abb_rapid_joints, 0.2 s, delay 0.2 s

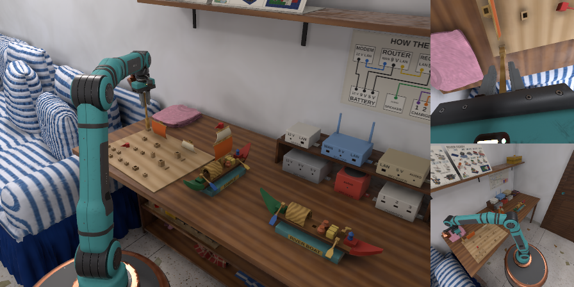R joints -38 14 84 0 81 -52, 646 454 943, 0 0 -100, -100 0 0, 24. Base. Camera -299 -938 1609, 63 61 -48, 69 -73 -1
MoveAbsJ [-37.8,14.0,84.4,0.0,81.3,-52.3], vmax, fine, tool0;
g_MoveTo 24.5;
Set_base [0.0,0.0,0.0];

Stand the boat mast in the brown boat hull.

g_MoveTo 0.4;
Set_base [0.0,0.2,0.0];
